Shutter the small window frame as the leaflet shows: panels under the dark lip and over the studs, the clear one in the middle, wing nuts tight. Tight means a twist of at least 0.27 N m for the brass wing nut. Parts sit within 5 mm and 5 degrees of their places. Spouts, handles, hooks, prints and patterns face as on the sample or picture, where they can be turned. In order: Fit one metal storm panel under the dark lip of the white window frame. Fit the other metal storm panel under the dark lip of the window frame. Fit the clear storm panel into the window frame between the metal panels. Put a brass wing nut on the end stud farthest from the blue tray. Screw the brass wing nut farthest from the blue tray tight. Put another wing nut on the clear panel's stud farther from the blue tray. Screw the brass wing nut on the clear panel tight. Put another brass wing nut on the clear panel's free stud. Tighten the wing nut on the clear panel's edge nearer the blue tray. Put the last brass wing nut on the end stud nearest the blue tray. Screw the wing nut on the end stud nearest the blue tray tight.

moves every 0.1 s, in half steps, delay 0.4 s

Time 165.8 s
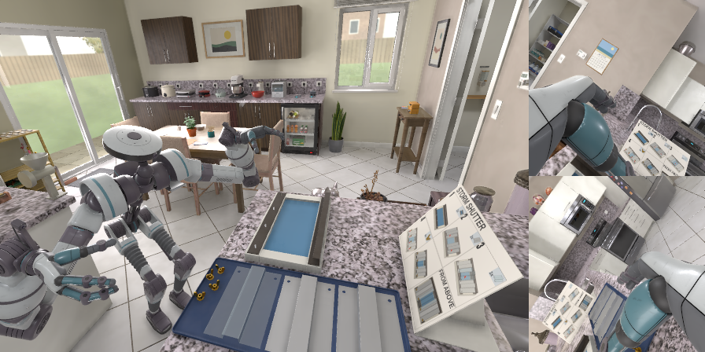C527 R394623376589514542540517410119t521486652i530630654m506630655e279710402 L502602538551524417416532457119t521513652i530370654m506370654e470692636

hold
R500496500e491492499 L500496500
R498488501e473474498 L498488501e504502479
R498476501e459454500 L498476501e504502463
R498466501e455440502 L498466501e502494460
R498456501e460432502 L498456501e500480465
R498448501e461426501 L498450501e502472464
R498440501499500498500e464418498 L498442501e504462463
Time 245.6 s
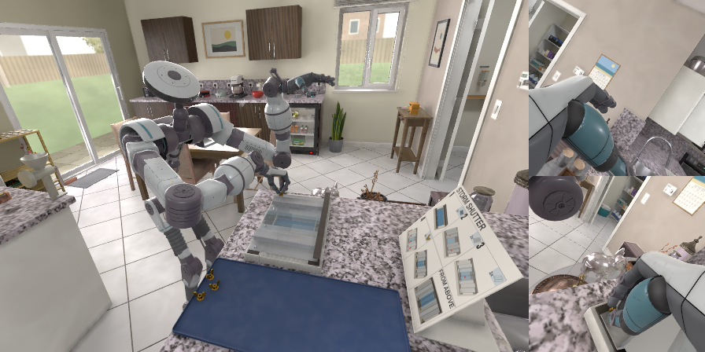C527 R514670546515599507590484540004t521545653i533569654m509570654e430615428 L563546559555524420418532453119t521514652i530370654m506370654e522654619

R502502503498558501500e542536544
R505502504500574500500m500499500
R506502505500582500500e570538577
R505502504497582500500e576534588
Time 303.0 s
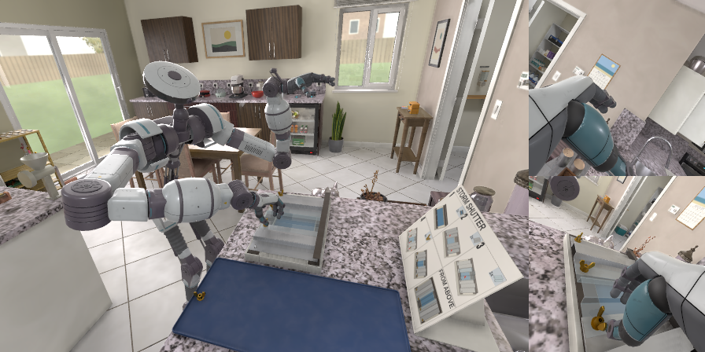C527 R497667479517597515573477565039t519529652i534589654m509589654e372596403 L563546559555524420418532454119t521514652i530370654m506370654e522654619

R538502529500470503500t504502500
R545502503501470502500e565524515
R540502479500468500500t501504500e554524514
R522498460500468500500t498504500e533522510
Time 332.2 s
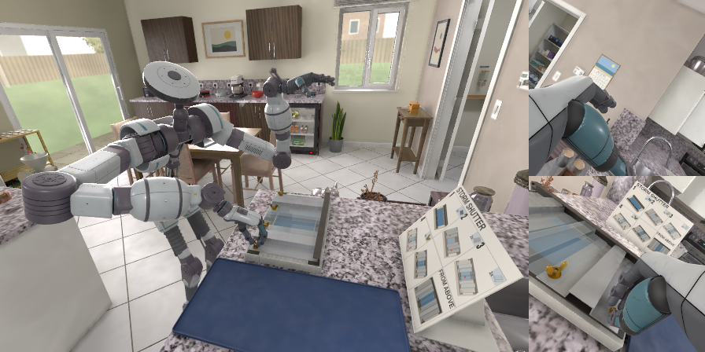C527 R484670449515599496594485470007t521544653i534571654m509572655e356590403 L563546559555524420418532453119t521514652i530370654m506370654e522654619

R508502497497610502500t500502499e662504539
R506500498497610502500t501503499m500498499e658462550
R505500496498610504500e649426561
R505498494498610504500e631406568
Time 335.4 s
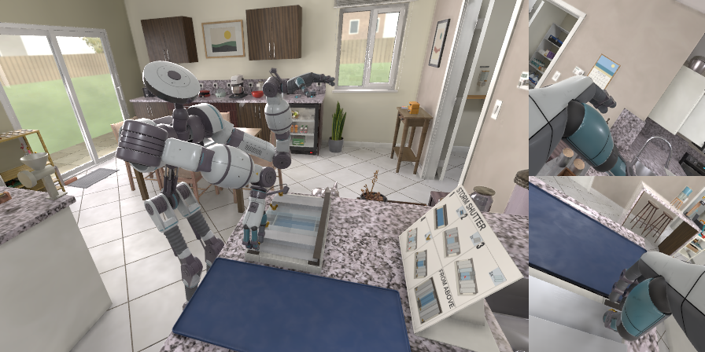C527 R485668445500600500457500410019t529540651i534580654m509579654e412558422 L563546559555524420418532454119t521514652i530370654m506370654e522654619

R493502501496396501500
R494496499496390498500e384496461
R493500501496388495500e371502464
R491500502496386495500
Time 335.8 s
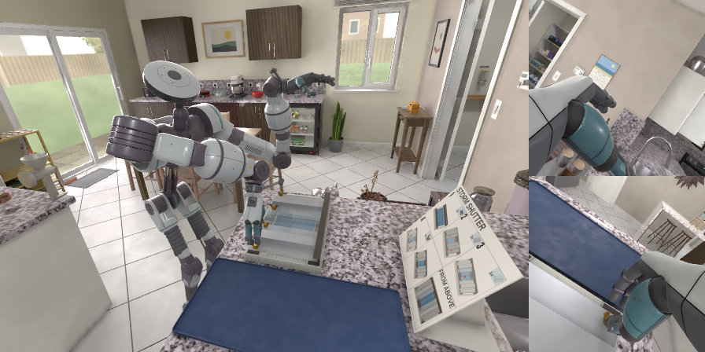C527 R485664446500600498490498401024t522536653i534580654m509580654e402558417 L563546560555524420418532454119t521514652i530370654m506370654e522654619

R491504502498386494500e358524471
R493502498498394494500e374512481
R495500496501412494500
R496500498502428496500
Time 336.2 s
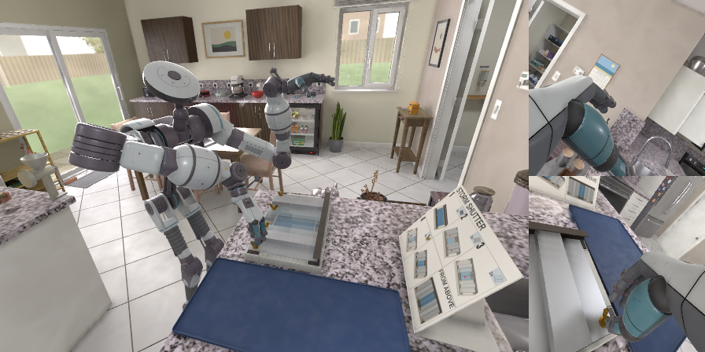C527 R484664446503600495562495422024t521536653i534580654m509580654e378558410 L563546559555524420418532454119t521514652i530370654m506370654e522654619

R497500500503436498500
R499500498503446498500e490470510
R499498498503460498500e494488505
R499502498503470498500e494504499
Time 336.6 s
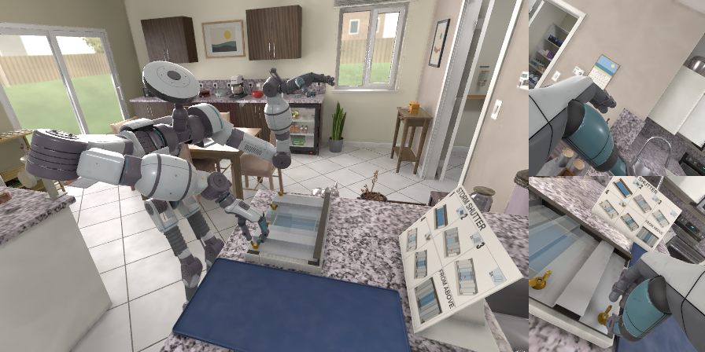C527 R483664446508600497598491480024t521536653i534580654m509580654e360559408 L562546559555524420418532454119t521514652i530370654m506370654e522654619

R498502497502474499500e496506498
R499500498502472499500e498510497
R502500499502472499500
R501500502502472499500
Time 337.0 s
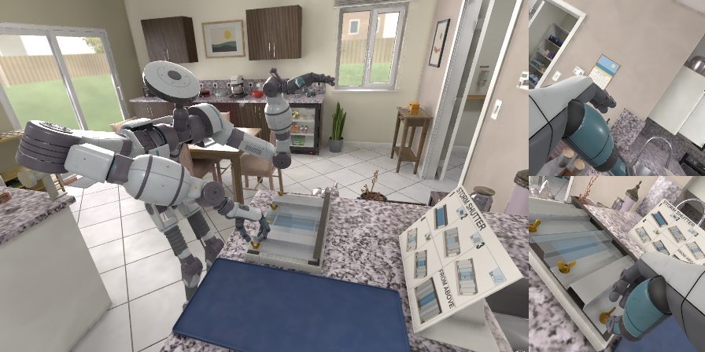C527 R483664447510599501598490514024t521536653i534580654m509580654e358555409 L563546560555524420418532453119t521514652i530370654m506370654e522654619

R498502501502472499500
R497502500502464499500
R498502497502456499500
R498500497502450499500
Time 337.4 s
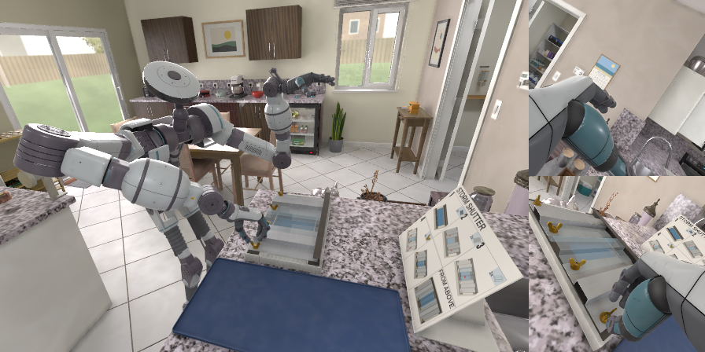C527 R483664446511599503594489532024t521536653i534580654m509580654e356561408 L563546560555524420418532453119t521514652i530370654m506370654e522654619

R500500500503446498500e518554491
R498500501503440498500
R500502500503428498500
R500510500504428499500e572536498
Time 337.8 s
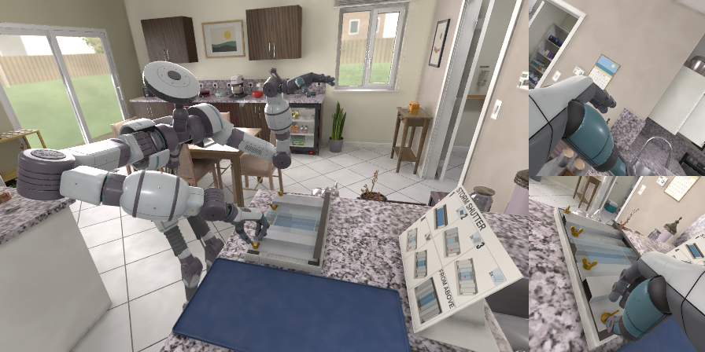C527 R482664446510599507582488556024t521536653i534580654m509580654e353577404 L562546559555524420418532454119t521514652i530370654m506370654e522654619

R503518500503446500500e564520501
R503526500501470502500e544514501
R500526500498488501500e521510501
R496528501e510510500
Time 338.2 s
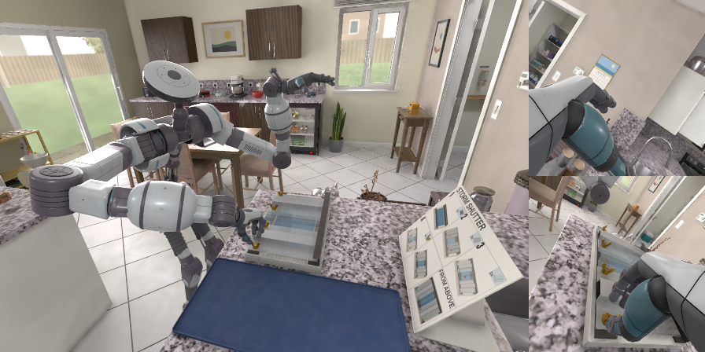C527 R482664446508599513549485586024t521536653i534580654m509580654e363586403 L562546560555524420418532453119t521514652i530370654m506370654e522654619

Re503502500
hold
hold
hold
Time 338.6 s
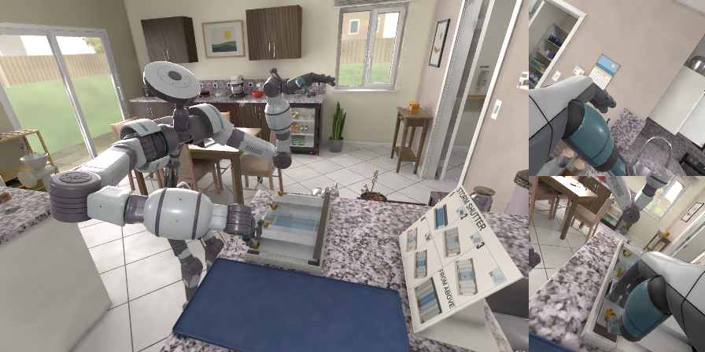C527 R482669447505599515531484594024t521536653i534580654m509580654e369588403 L563546559555524420418532453119t521514652i530370654m506370654e522654619

R500502500500504500500t500503500i500498500m500498500
R499502498500510500500t500505500i500494500m500496500
R497502500500512500500i500491500m500496500
R498502501500512500500t500504500i500496500m500496500
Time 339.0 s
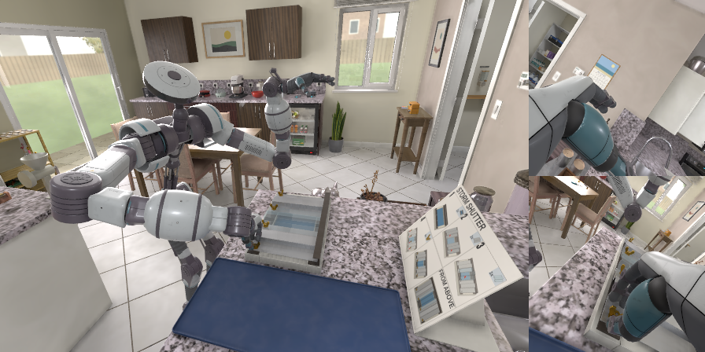C527 R482670446505599515532484594024t521536653i534580654m509580654e369589403 L563546559555524420418532453119t521514652i530370654m506370654e522654619

R501502504500512500500t500504500i500496500m500496500
R502500503500514500500t500504500m500496500
R501500504500524500500i499499500m500499500e474490500
R501500504500538500500t501512496i499494498m500495498
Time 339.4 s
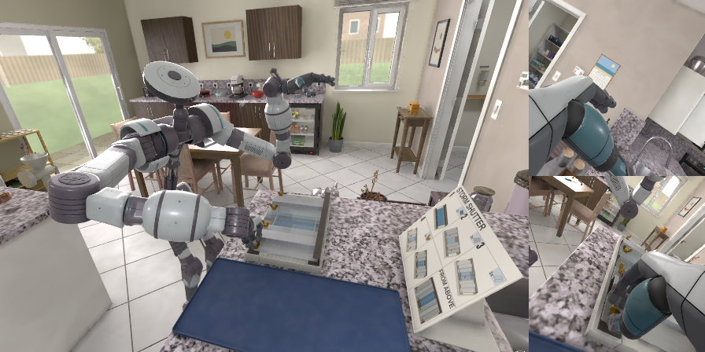C527 R482670446506599514538484591014t521540653i534573654m509576654e366589403 L563546559555524420418532454119t521514652i530370654m506370654e522654619

R498500504500552500500t500501500i500499500m501500500e450476501
R499500506499560498500t501508497i500497499m500496498
R501498507499564498500t503515495i499495498m499492497e459444506
R502500506500556497500t504519493i498493497m498489495
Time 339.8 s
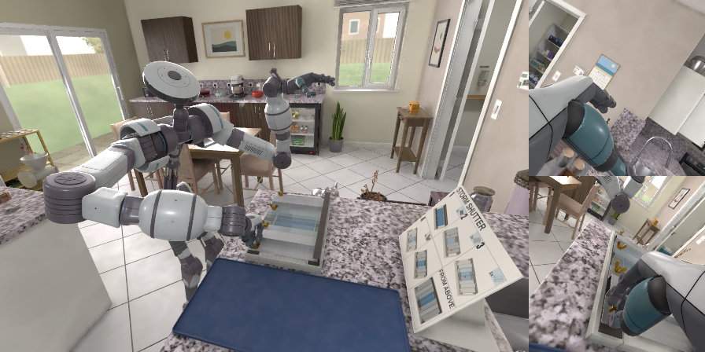C527 R482671447507599513550485585007t521544653i533571654m509572654e362587403 L563546559555524420418532454119t521514652i530370654m506370654e522654619

R504500505500546497500t506520493m498488495e500424513 Le500500500
R504500502499540498500e518414516
R506498501500534500500t509519494
R506498501500526500500t510519494e526430518
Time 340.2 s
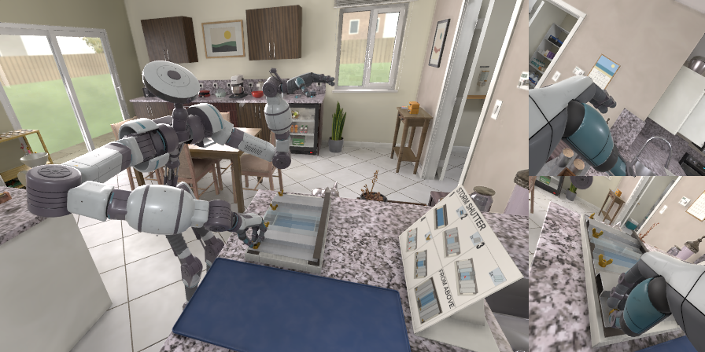C527 R482671448512599509580485558005t518544653i533565652m510575655e354578404 L562546559555524420418532454119t521514652i530370654m506370654e521654619

R504498499500520500500e517456512
R504500499499514498500
Rt513520494i500501500
R505498496
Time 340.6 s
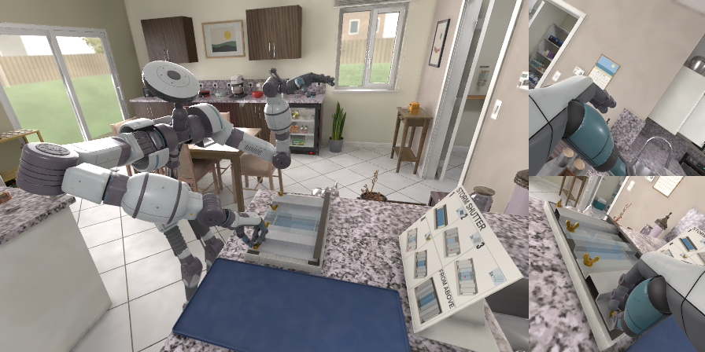C527 R482671449514599506592484536005t515544652i531562651m510576655e357563407 L562546559555524420418532453119t521514652i530370654m506370654e522654619

Rt514519495i501501501
Rt515520495
Rt512515496m499489495
R502500496500496503500t504506499i499499500m500496499e502504499
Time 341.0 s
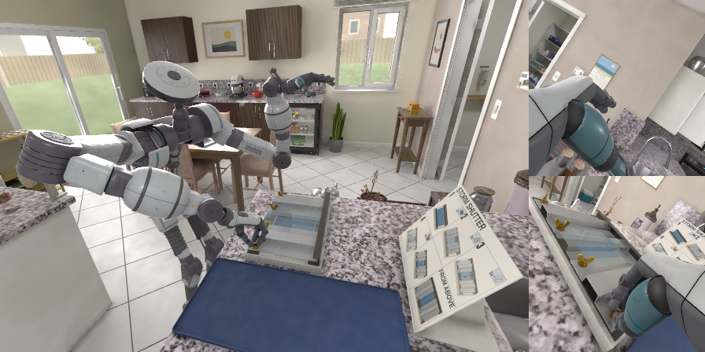C527 R482671449515599505594484530005t514543652i531562651m510576656e359560408 L562546559555524420418532453119t521514652i530370654m506370654e522654619

R505500496498488504500t500500499i499500499m500501500
R505500496498482504500t500499500i499501499
R502500496498480504500m499502500
R500500497499480506500t500501500i500502500
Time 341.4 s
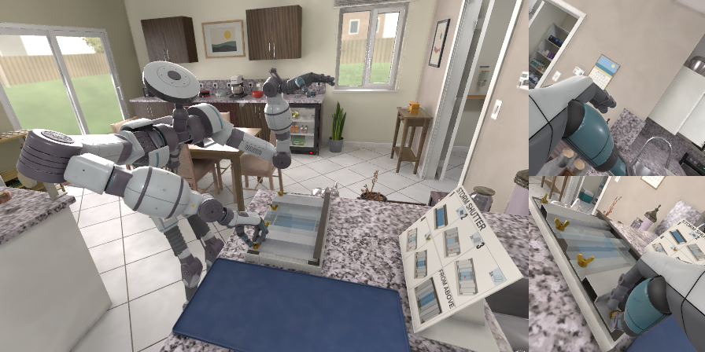C527 R482670449515599505594485532006t515543653i532563652m510576656e359560408 L562546559555524420418532453119t521514652i530370654m506370654e522654619

R499500498499480506500t500498500i501504501m500503500
R500500500498480504500t502494500i501510502m500505499
R501500502493464511500t504492500i501513502m500505499
R501500502486444518500t505495500i501512502m500503499e552536495
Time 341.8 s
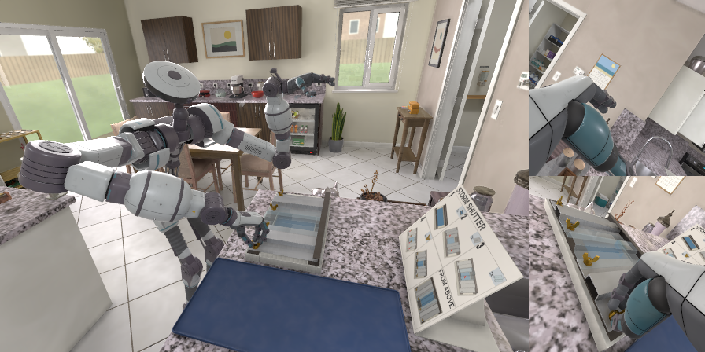C527 R483670448511599505589488544009t514541653i531564651m509578656e357569405 L563546559555524420418532453119t521514652i530370654m506370654e522654619

R503500500488440517500i501508502
R502502499496452505500t503499500
R500498497502472499500m500499500
R496500498i500501500
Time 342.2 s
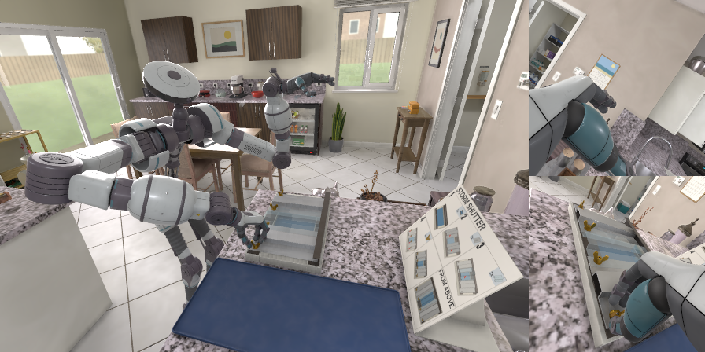C527 R482670448503600501575497566025t518534653i533577653m509583655e361576404 L562546560555524420418532453119t521514652i530370654m506370654e522654619

hold
hold
hold
hold
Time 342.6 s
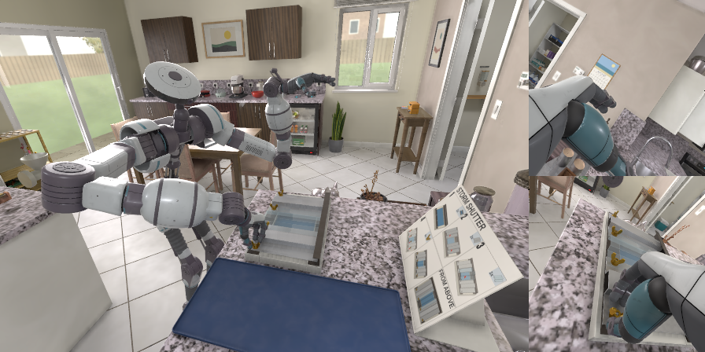C527 R482670448501600500558499581028t521534653i533581655m509582654e365581404 L563546559555524420418532454119t521514652i530370654m506370654e523654619

hold
R500502500
hold
hold
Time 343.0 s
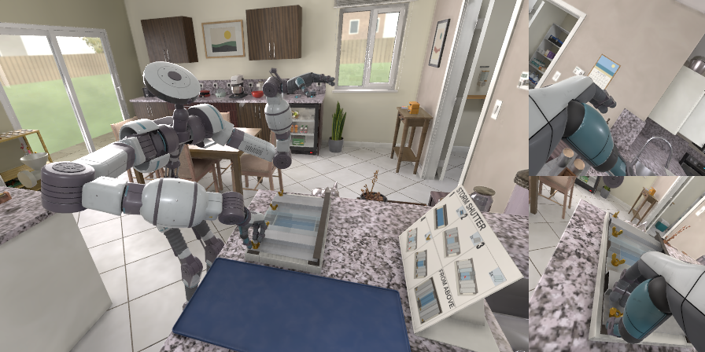C527 R482670448501600500559500581028t521534653i533582654m509582654e365581404 L563546559555524420418532453119t521514652i530370654m506370654e523654619

hold
R500486500t500497500i500503500m500503500
R499470498t500494500i500507500m500507500
R497446500t500491500i500510500m500510500e487476503
R494430505498500497500t500489500i500511500m500510500e478466504
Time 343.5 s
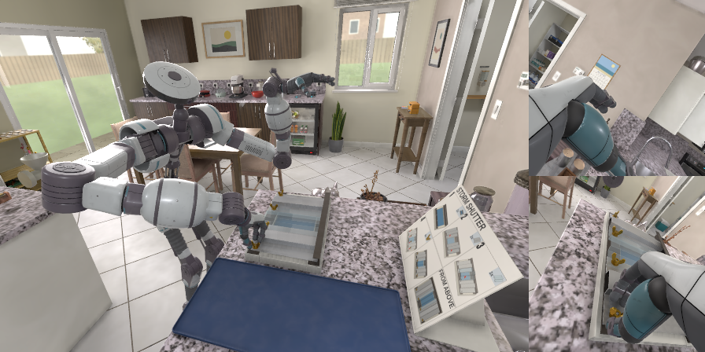C527 R482671448501600500559500581028t521534653i533582654m509582654e366581404 L563546559555524420418532453119t521514652i530370654m506370654e522654619

R484410512491500489500t500489500i500511500m500510500e455462504
R469404519488500481500t500490500i500509500m500509500e429466507
R456406524485500474500e409480507
R452408527482500471500e401488509
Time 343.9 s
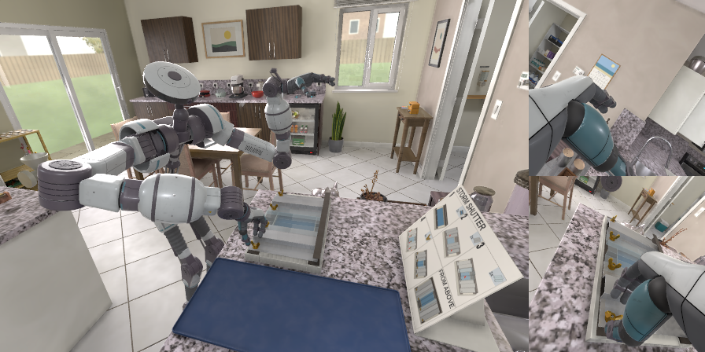C527 R482661448501600500559500581047t521524653i533592655m509592654e363577404 L563546559555524420418532454119t521514652i530370654m506370654e522654619

R454424526484500472500e413494512
R462438522486500475500e426500512
R474456518489498483500e446502509
R484468512493498488500
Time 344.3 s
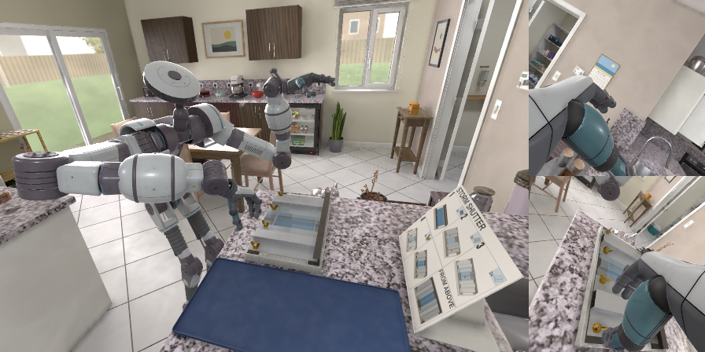C527 R475642452518598489559498581066t521515653i533601655m510601654e346572406 L563546559555524420418532454119t521514652i530370654m506370654e522654619

R492486506
hold
hold
hold
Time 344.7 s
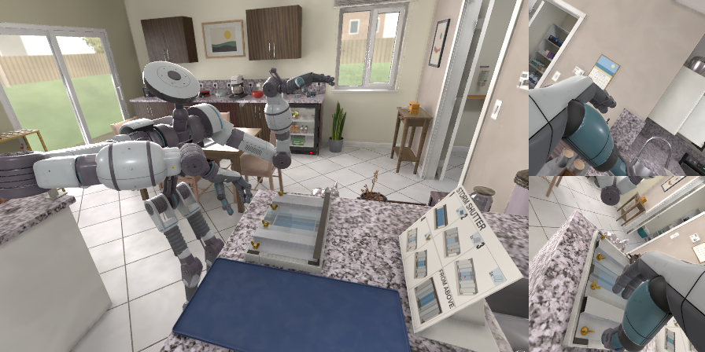C527 R469631456531593481558497582066t521515653i533601655m510601654e334572407 L562546560555524420418532453119t521514652i530370654m506370654e522654619

hold
hold
hold
hold
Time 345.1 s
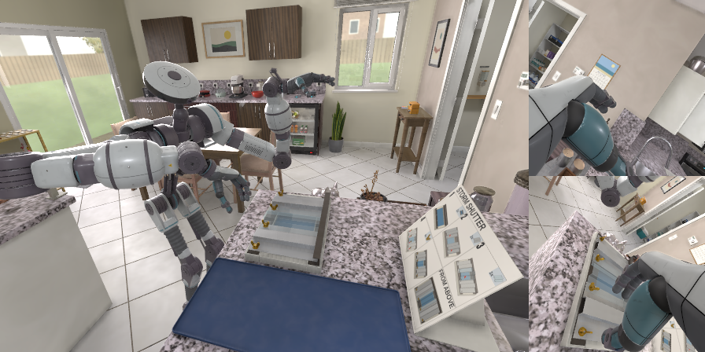C527 R469631456532593481558497582066t521515653i533601655m510601654e333572408 L563546559555524420418532453119t521514652i530370654m506370654e522654619

hold
hold
hold
hold
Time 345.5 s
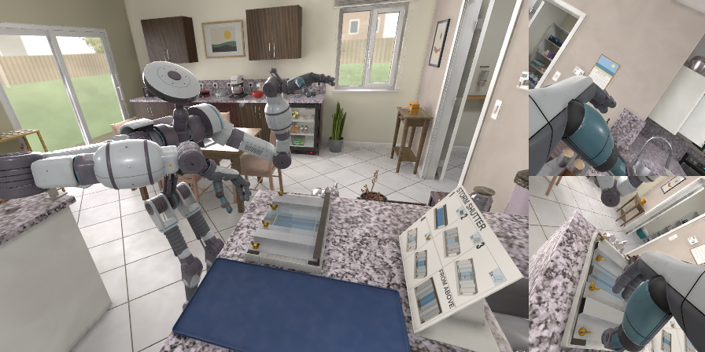C527 R469631456532593481558497582066t521515653i533601655m510601654e333572408 L563546559555524420418532453119t521514652i530370654m506370654e522654619

hold
hold
hold
hold
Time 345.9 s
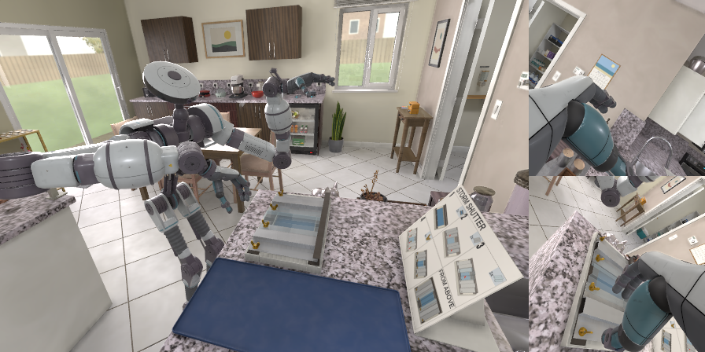C527 R469631456532593481558497582066t521515653i533601655m510601654e333572408 L563546559555524420418532453119t521514652i530370654m506370654e522654619

done
